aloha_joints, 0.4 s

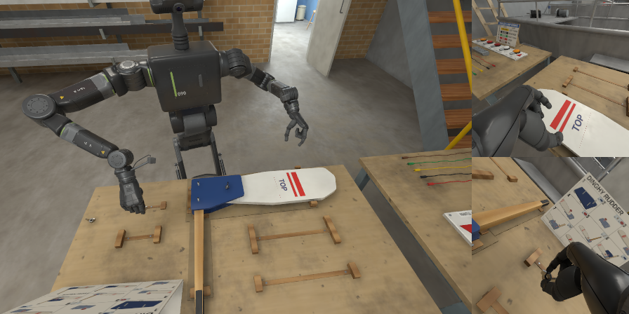R joints 78 70 -112 119 26 -47 78, 405 -299 110, 0 -1 -100, 100 4 0, 6, tips 16 31 124, 15 61 126, 7 44 67, -10 41 60, -22 40 54. L joints -41 43 40 132 51 -55 59, 326 411 214, 37 -46 -81, -77 -64 1, 32, tips 15 -14 124, 15 -79 125, 6 -44 75, -10 -41 66, -21 -39 60. Torso joints 364. Base. Camera 968 -92 863, -68 23 -70, 32 95 0
[-0.712, 0.753, 0.706, 2.297, 0.889, -0.964, 1.035, 0.34, 0.015, -0.014, 0.124, 0.015, -0.079, 0.125, 0.006, -0.044, 0.075, -0.010, -0.041, 0.066, -0.021, -0.039, 0.060, 1.354, 1.222, -1.961, 2.077, 0.460, -0.822, 1.356, 0.06, 0.016, 0.031, 0.124, 0.015, 0.061, 0.126, 0.007, 0.044, 0.067, -0.010, 0.041, 0.060, -0.022, 0.040, 0.054, 0.364, 0.000, 0.000, 0.000]

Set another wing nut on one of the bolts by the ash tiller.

[-0.713, 0.753, 0.706, 2.296, 0.889, -0.962, 1.035, 0.33, 0.016, -0.014, 0.124, 0.015, -0.079, 0.125, 0.006, -0.044, 0.075, -0.010, -0.041, 0.066, -0.021, -0.039, 0.060, 1.298, 0.964, -1.910, 2.136, 0.407, -1.068, 1.529, 0.00, 0.016, 0.037, 0.123, 0.016, 0.056, 0.124, 0.007, 0.044, 0.068, -0.010, 0.041, 0.059, -0.021, 0.040, 0.054, 0.365, 0.000, 0.000, 0.000]
